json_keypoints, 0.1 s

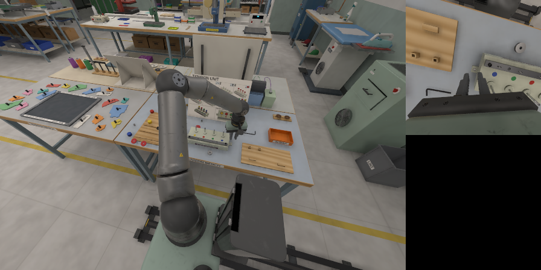R -94 -484 81, 0 0 -100, 95 33 0, 19. Base. Camera -48 75 736, 16 -62 -77, -97 -25 0
{"arm": {"points": [-94.2, -484.2, 200.9, -112.8, -490.1, 80.9, -75.8, -477.4, 80.9]}, "base": [0.0, 0.0, 0.000]}

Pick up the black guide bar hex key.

{"arm": {"points": [-104.9, -492.5, 201.8, -122.0, -502.3, 81.8, -87.5, -483.9, 81.8]}}
